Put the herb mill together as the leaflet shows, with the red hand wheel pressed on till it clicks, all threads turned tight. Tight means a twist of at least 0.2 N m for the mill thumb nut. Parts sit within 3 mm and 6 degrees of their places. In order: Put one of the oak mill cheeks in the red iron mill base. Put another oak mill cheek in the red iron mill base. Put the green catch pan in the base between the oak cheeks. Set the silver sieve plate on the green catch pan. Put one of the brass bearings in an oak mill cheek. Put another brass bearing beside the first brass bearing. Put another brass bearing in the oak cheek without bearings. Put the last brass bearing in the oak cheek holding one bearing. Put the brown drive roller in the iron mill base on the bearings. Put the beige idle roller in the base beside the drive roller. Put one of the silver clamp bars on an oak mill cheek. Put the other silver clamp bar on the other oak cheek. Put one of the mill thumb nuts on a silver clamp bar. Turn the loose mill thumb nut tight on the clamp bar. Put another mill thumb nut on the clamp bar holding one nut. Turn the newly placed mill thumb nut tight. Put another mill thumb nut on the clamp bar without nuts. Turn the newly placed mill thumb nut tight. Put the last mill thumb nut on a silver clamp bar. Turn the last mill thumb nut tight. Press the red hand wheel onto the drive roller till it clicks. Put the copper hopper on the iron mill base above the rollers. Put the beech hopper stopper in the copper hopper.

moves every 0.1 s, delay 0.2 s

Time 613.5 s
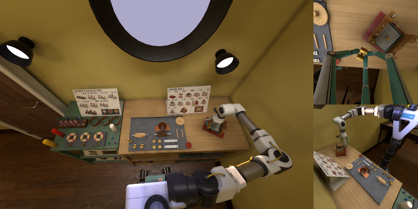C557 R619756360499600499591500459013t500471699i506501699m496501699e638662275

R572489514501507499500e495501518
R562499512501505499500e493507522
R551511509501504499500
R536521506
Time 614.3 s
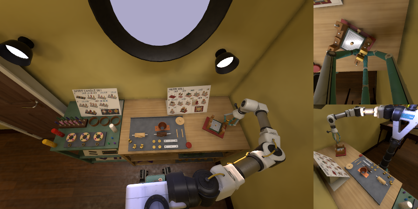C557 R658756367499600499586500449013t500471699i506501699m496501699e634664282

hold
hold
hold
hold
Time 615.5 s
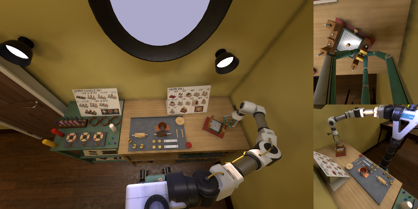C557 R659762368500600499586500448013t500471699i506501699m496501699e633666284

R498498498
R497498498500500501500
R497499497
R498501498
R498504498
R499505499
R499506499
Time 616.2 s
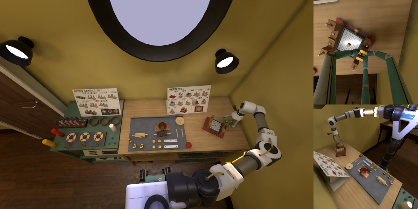C557 R659762367499600499586500448013t500471699i506501699m496501699e633666284

R499505500
R500505500500500500500
R499505500
R499506499
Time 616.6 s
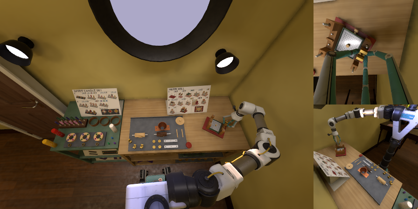C557 R659765368499600499586500449013t500471699i506501699m496501699e633667285

R499506499
R499506499
R499506499
R498506499
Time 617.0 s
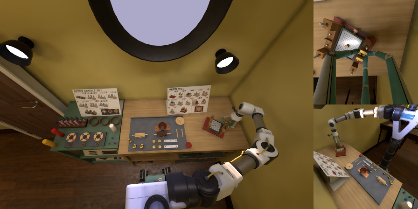C557 R659767368499600499586500449013t500471699i506501698m495501699e632668286

R498506499
R498505499
hold
hold
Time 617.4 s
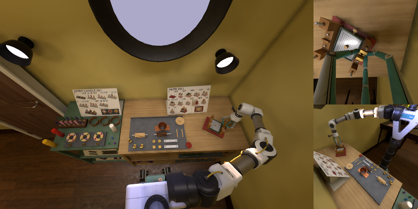C557 R659770368499600499586500449013t500471699i506501698m495501699e632669287

hold
hold
hold
Rt500492500i511506500m489506500
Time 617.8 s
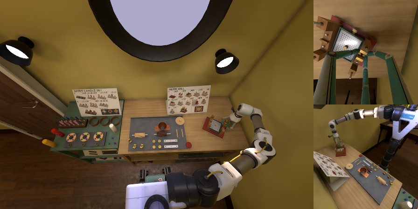C557 R659771368499600499586500449013t500471699i506501698m496501699e631670287

Rt500488500i509505498m491505498
Rt500485500i508505498
Rt500495500i506504500m493504500
Rt500503500i501502502m498502502
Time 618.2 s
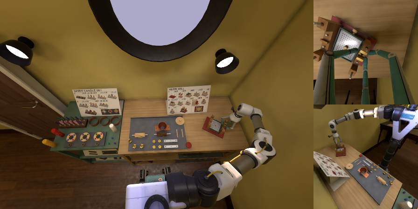C557 R659771368499600499586501449026t500465699i512505697m489505698e631670287

Rt500506501i499501503m500501503
Rt500504501
hold
Rt500501500m501500500
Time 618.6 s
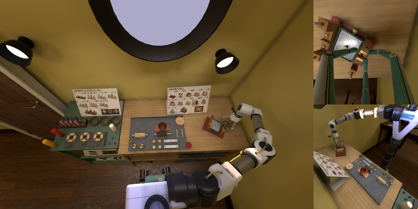C557 R659771368499600499586501449036t500462699i516508698m485508699e632670287

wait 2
R499490498
R498480498
R497465498
R492455498
R479449494
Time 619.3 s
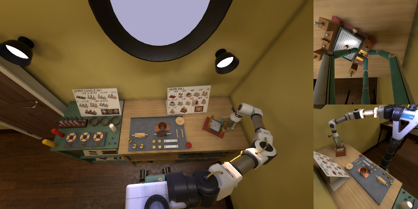C557 R659769368499600499586500448032t500464700i514508699m486508700e632669286

R462451490500499500500
R442465485500498500500
R427482482500497500500
R417496480499497500500
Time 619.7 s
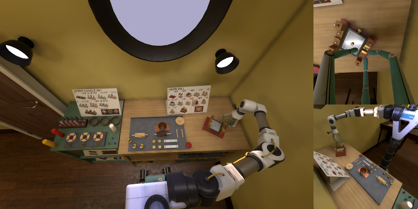C557 R654756367499600499586501449032t500464700i514508699m486508700e635663281

R414505479499497501500
R412508478499497501500
R413510478500497501500
R412510478500496501500
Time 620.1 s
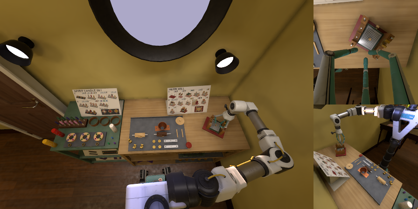C557 R631752362500600500587500451032t500464700i514508699m486508700e637660275

R412510478e496504512
R412510478500496501500
R413509479500497500500
R413510479500496500500
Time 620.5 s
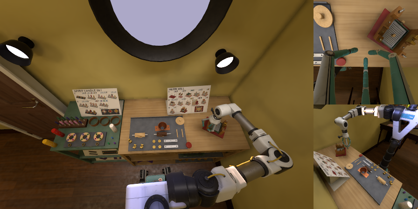C557 R608755357500600500589500454032t500464700i514508699m486508700e637661276

R413510478
R413510478499496501500
R413510478500497501500
R413510479500496500500
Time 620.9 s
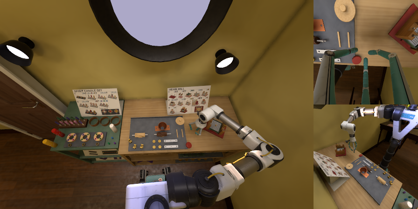C557 R579760350500600500591500458032t500464700i514508699m486508700e634666284

R413510478500497500500
R412510479500496500500e461527549
R413510479
R413510479500496500500
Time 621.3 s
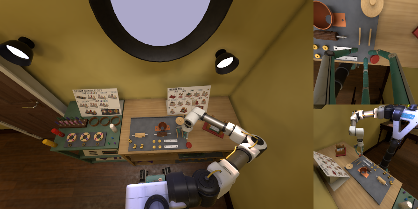C557 R553763344500600500592500461032t500464700i514508699m486508700e626674298

R413510478500497500500
R413510478500496500500
R413510478
R413510478501497500500
